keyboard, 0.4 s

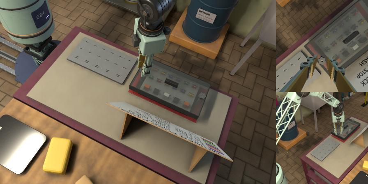R 90 832 593, 0 100 0, 29 0 -96, 39. Base. Camera 1800, 7 87 49, 100 -8 0

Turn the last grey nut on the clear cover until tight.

> a12 r41 w6 z40
